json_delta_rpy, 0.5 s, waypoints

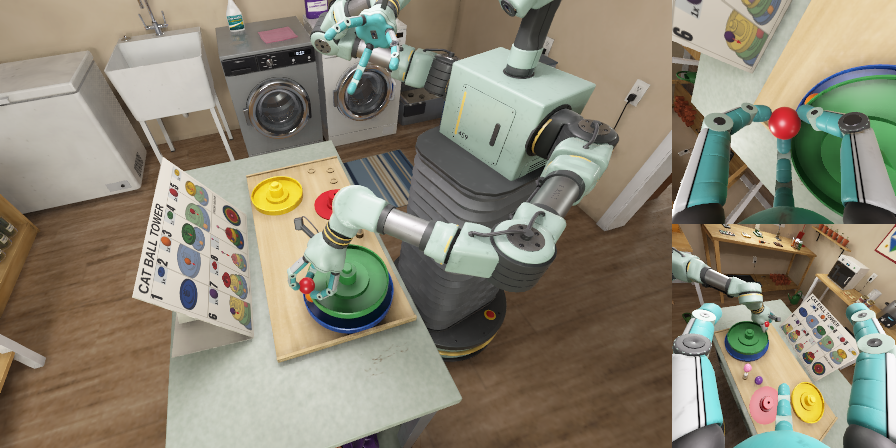R 391 -129 464, 77 53 -36, 51 -84 -15, 142, tips 0 -82 147, 71 41 147, -71 41 147. L 665 97 117, 49 -7 -87, -57 -78 -26, 34, tips 0 26 145, 21 -12 145, -21 -12 145. Camera 770 490 759, -29 -60 -74, -87 48 -5

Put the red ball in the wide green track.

{"right": {"position": {"x": 0.7, "y": 0.1, "z": -0.2}, "rotation": {"roll": -0.1, "pitch": 0.0, "yaw": 0.0}}, "left": {"position": {"x": -29.8, "y": -15.8, "z": -29.7}, "rotation": {"roll": -0.1, "pitch": 1.8, "yaw": -8.0}, "grip": 0.14, "thumb": {"thumb_x": 0.0, "thumb_y": -3.8, "thumb_z": -1.2}, "index": {"index_x": -4.1, "index_y": 2.6, "index_z": -1.4}, "middle": {"middle_x": 4.6, "middle_y": 2.8, "middle_z": -1.6}}}
